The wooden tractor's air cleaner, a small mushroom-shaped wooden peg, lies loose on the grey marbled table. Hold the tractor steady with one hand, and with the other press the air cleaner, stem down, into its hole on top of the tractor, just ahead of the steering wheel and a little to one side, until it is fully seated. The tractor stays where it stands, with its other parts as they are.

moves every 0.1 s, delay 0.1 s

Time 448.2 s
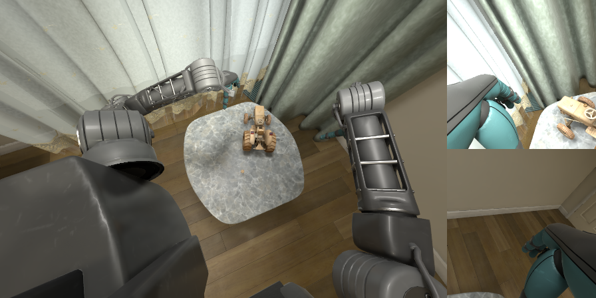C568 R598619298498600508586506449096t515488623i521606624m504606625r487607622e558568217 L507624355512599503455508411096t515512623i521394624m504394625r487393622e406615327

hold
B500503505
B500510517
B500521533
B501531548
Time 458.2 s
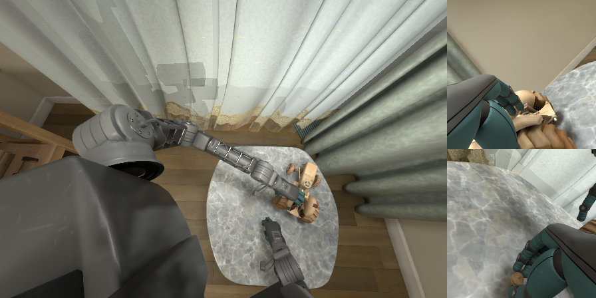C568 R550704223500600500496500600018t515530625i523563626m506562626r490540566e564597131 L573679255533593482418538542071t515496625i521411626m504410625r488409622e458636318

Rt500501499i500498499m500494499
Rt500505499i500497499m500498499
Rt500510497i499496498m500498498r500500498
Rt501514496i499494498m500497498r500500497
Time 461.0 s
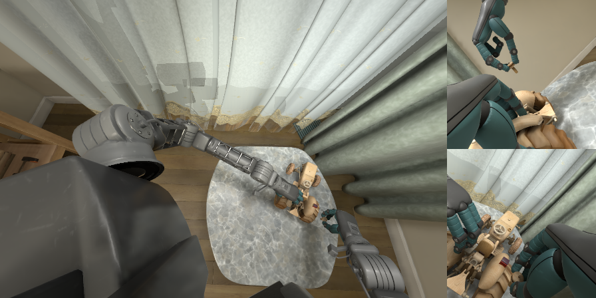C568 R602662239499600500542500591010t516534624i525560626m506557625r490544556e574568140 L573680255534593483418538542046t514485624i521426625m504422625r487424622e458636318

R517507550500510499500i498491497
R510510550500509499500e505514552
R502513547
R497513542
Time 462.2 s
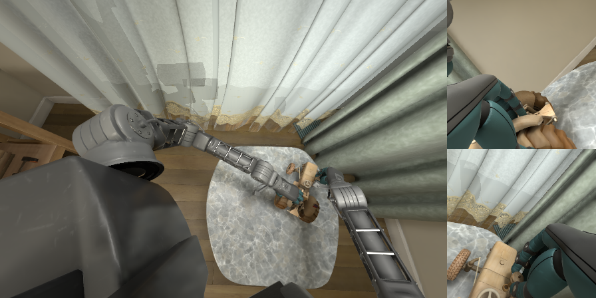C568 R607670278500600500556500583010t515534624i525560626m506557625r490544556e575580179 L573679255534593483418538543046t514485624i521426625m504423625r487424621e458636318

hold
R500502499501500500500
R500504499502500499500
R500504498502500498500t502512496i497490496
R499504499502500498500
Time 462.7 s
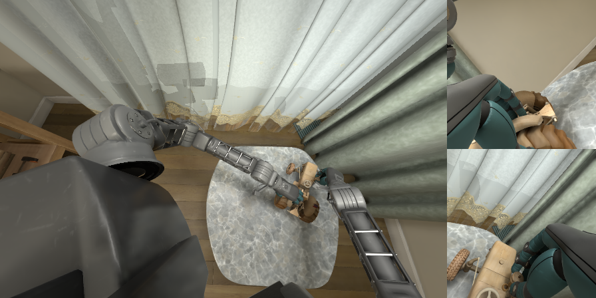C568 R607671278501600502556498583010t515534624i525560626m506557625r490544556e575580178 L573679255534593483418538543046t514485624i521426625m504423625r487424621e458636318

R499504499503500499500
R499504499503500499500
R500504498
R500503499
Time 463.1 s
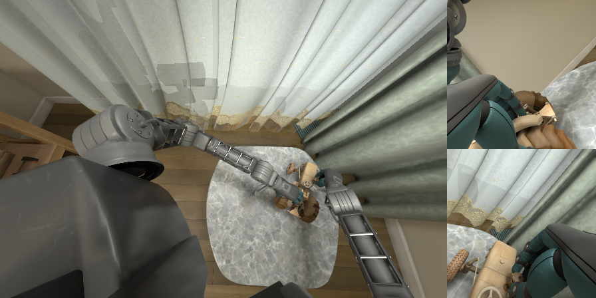C568 R607672278503600505556494582010t516533624i524559626m506557625r490544556e575583176 L573679255534593483418538543046t514485624i521426625m504423625r487424621e458636318

R500502500
R500502500
R499502500
R499502500
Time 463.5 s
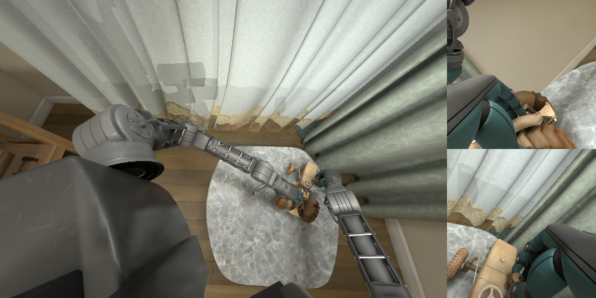C568 R607673277503600505556494582010t516533624i524559626m506557625r490544556e575583176 L573679255534593483418538543046t514485624i521426625m504423625r487424621e458636318

R500502500 Lt504479497
R500502500
R500500500 L500500500
Rt502512497i498491497m500498499
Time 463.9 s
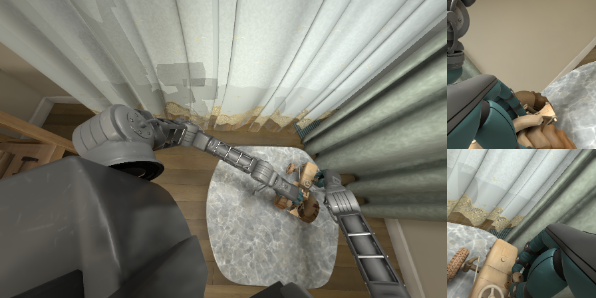C568 R607674278503600506556494582010t516533624i524559626m506557625r490544556e575584176 L573679255533593483418538543046t515485624i521426625m504423625r487425621e458636318

hold
hold
L499500500
hold
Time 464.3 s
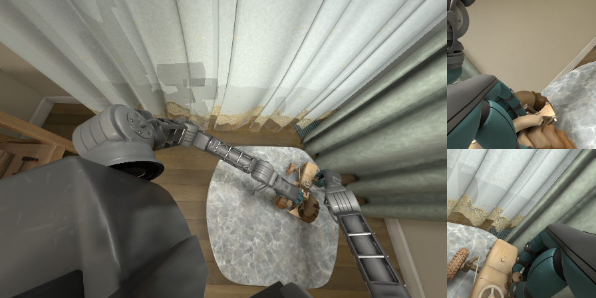C568 R607674278503600505556494582010t516533624i523560626m506557625r490544556e575584176 L573679255533593483418538543046t515485625i521426625m504423625r487425621e458636318

hold
hold
R499501499t502516495i498488496m500495498
Rt502517494
R500502501495500503500
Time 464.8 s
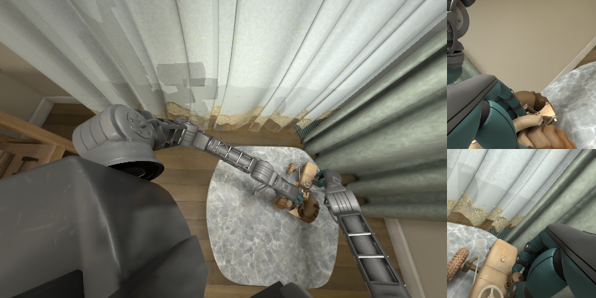C568 R607674277503600505556494582010t516533624i524560626m506557625r490544556e575584176 L573679255533593483418538543046t515485625i521426625m504423625r487425621e458636318

R502503504489500507500i498487495
R499503505488501503500 Lt501479496i500513498
R495503503492500494500
R492503499499500487500
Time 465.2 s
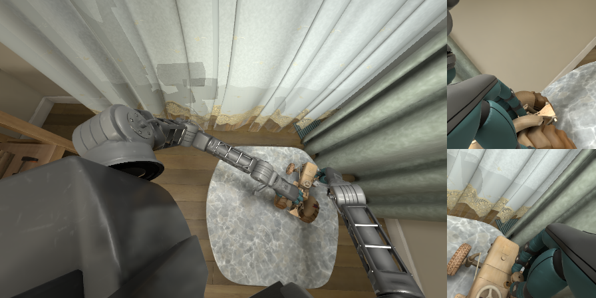C568 R607674278498600494557506582010t515534624i524559626m506557625r490544556e574580183 L573679255533593483418538543046t515485625i521426625m504423625r487425621e458636318

R492503495506500486500 L499501499
R494502494511500490500
R497502494514500495500
R500502494515500502500
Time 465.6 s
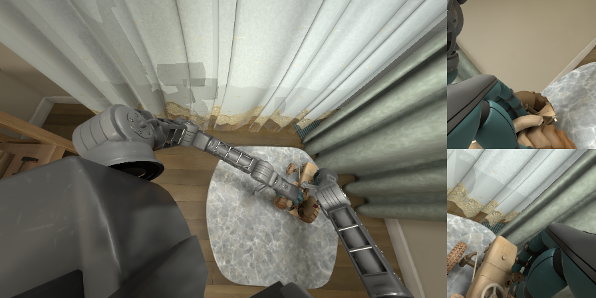C568 R606674278516599500557491582009t515534624i525559626m506557625r490544556e575582179 L573679255533593482418538543046t515485624i521426626m504423625r487425621e458636318

R502502494513500509500
R504502496508500513500
R505502499502500516500
R504502502496501514500
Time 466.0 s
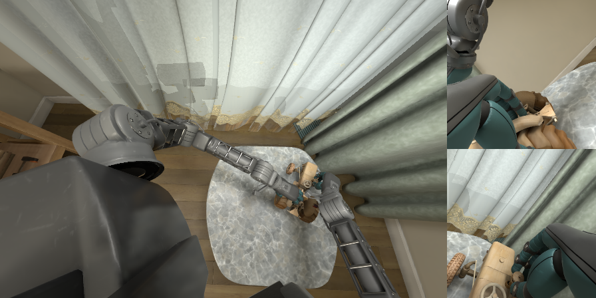C568 R607674276506598517559482579009t515534624i525559626m506557625r490544556e575585171 L573679255533593482418538543046t515485624i521426626m504423625r487425621e458636318

R503502505489501509500
R499502505486500502500
R496502505486500493500
R493503500493501489500
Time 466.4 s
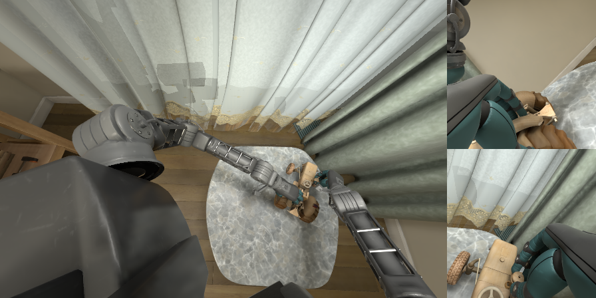C568 R608674277493600505561500580009t515534624i525559626m506557625r490544556e574572186 L573679255533593483418538543045t514485624i521426626m504423625r487425621e458636318

R493503497502501489500
R496503496506500494500
R499503497504500501500
Ri496486495
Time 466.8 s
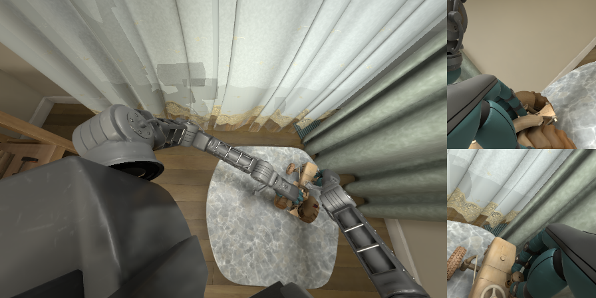C568 R607674277507600504561493579009t515534624i525559626m506557625r490544556e575573184 L573679255533593482418538543045t515485624i521426626m504423625r487425621e458636318

R500502500500500502500
hold
hold
hold
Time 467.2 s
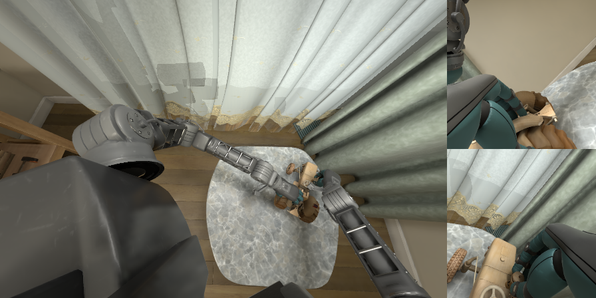C568 R607674277504600505561494579010t515534624i523560626m506557625r490544556e575573184 L573679255533593482418538543045t515485624i521426626m504423625r487425621e458636318

R499500500
R500499500
R500499500e500502497
Re501505497 L499501500t503479496i499513497
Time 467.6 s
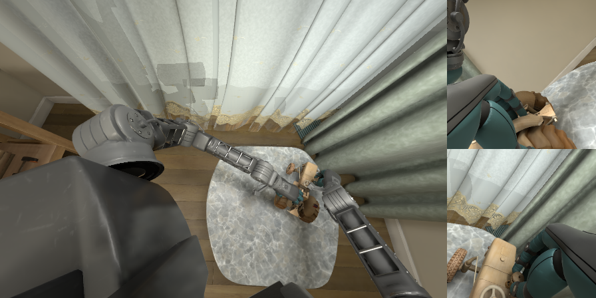C568 R607674277504600505561494579010t515534624i523560626m506557625r490544556e575572184 L573679255533593482418538543045t515485624i521426626m504423625r487425621e458636318

hold
hold
R500499500
hold
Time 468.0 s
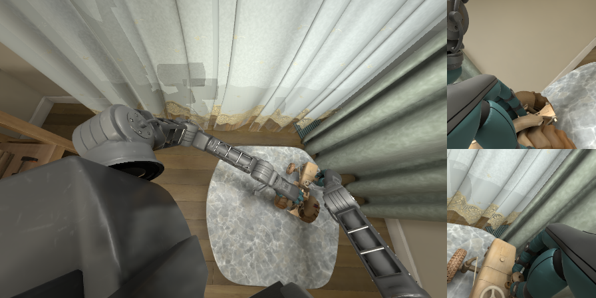C568 R607673277504600505561494579010t515534624i523560626m506557625r490544556e575573183 L573678255533593482418538543045t515485624i521426626m504423625r487425621e458636318

L499501500
hold
hold
hold
R498501500
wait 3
